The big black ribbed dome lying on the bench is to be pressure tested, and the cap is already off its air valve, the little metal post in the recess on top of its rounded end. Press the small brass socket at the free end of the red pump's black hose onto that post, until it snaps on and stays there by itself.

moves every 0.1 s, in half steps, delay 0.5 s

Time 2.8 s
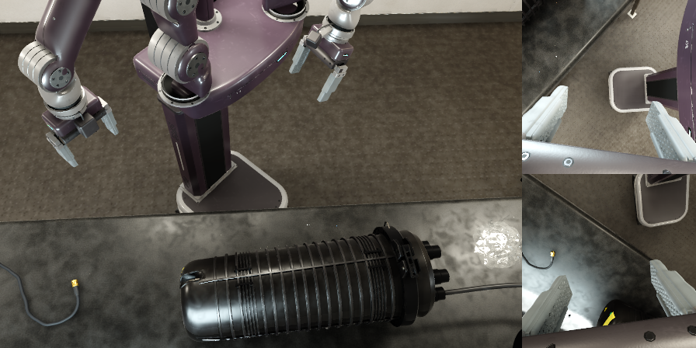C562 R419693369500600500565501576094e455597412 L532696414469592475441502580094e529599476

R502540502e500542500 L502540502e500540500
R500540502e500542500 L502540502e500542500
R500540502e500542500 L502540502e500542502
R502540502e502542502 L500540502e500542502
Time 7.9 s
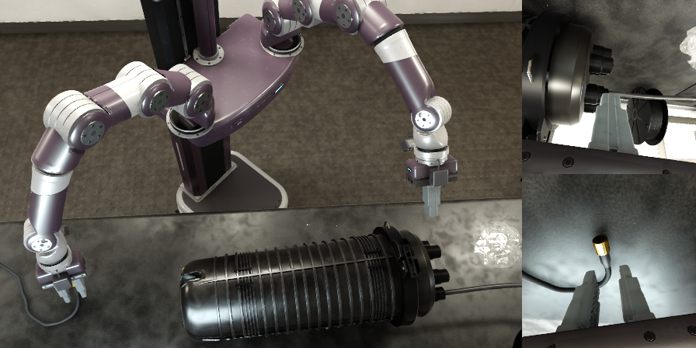C562 R395772310505594467593508537027e420668366 L603724346518576438598491517000e557660438

hold
hold
hold
R500482502500508498500 L497508492
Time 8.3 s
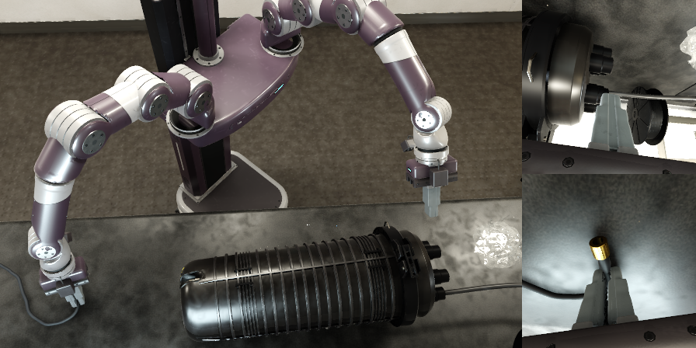C562 R395777307504594466593509537007e420671364 L603724346518576438598491517000e557659438

R502462502500520496500 L496520478
R506448502502532496500 L496526474
R514448503504544494500 L496524476
R524448502503550492500 L496522476
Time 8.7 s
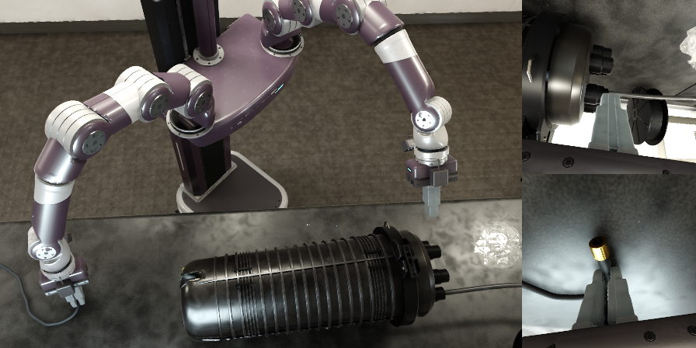C562 R395777307504594467593509537007e419671363 L603724346518576438598491517000e557660438

R530450500501550490500 L496520478
R536452498501552490500 L493516483
R540456499501552492500 L495510492
R544458499499552492500 L494506496
